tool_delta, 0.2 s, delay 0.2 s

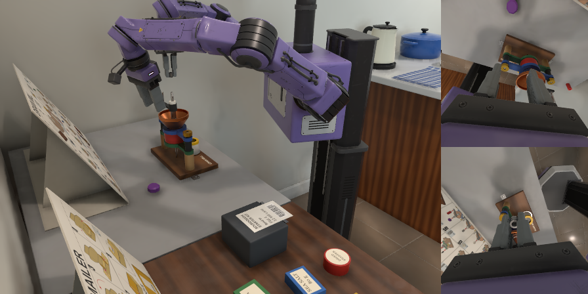R -182 336 1285, -1 100 0, 96 1 29, 15. L -197 352 1008, 20 96 21, -68 -1 73, 49. Base. Camera 613, -1 44 90, 100 2 0

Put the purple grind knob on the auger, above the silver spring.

R400486475500500499486 L559482595511518548499 B500500500
